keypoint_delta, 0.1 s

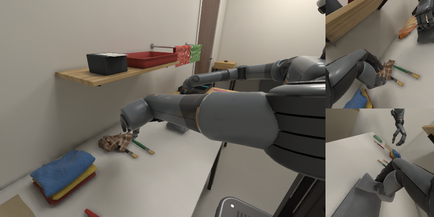R 112 434 796, -10 98 -14, -58 -17 -80, 2, tips 17 30 123, 24 48 124, 6 47 125, -13 48 121. L -118 357 507, -10 97 24, 38 26 -89, 24, tips 17 -26 124, 25 -67 124, 6 -67 125, -14 -67 121. Base. Camera 1317, 1 43 90, 100 -2 0

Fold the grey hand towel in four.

R517506524491497485496497493t506541480i498477486m500488492r499500500 L500500500501502496498499504t500500500i500499501m500500500r500500500 B500500500
